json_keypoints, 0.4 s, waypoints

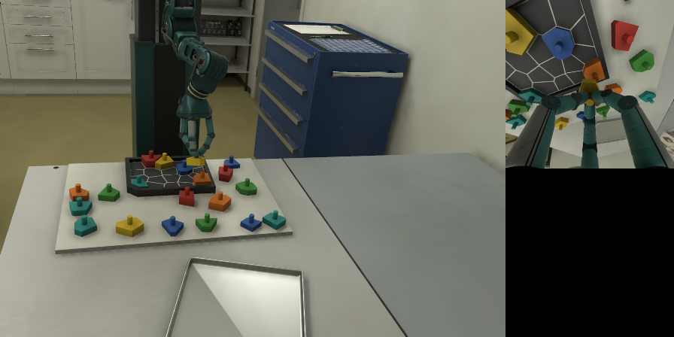R 329 -14 125, 30 0 -95, 80 54 25, 7, tips 0 -12 152, 11 6 152, -10 6 151. Base. Camera 1451 -353 691, -81 37 -46, 37 92 10
{"arm": {"points": [292.7, -13.7, 239.7, 318.3, -21.5, 121.9, 340.2, -6.8, 128.8], "thumb": [0.0, -11.6, 151.6], "index": [10.8, 6.2, 151.6], "middle": [-10.2, 5.9, 151.0]}, "base": [0.0, 0.0, 0.000]}

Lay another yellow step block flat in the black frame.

{"arm": {"points": [305.0, -34.2, 227.3, 302.1, -42.9, 107.2, 314.2, -27.0, 107.4], "thumb": [0.0, 1.1, 144.7], "index": [-7.0, -3.7, 140.7], "middle": [5.6, -3.0, 141.0]}}
